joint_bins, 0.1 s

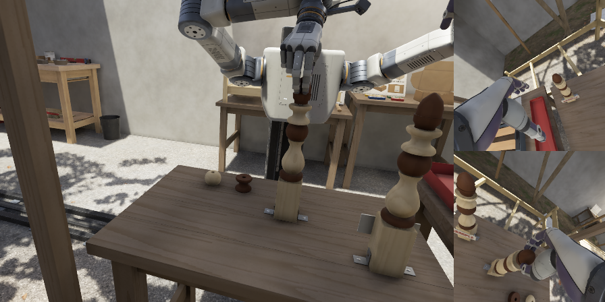R joints 120 26 -92 99 82 -99 92, 545 -78 1058, 0 1 -100, 93 -38 -1, 28, tips 16 25 124, 24 68 125, 7 69 125, -10 42 56, -22 42 51. L joints 122 36 -78 78 84 -98 42, 589 195 1196, 0 0 -100, -100 0 0, 96, tips 15 12 123, 21 -106 124, 4 -106 125, -13 -107 122, -28 -104 102. Torso joints 550. Base. Camera 1185 -204 1131, -93 -6 -35, -8 100 4

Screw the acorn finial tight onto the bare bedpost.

127 129 129 129 128 130 127 37 127 121 130 129 132 130 128 132 130 128 128 128 128 128 128 128 128 128 128 128 128 128 255 128 128 128 128 128 128 128 128 128 128 128 128 128 128 128 128 128 128 128
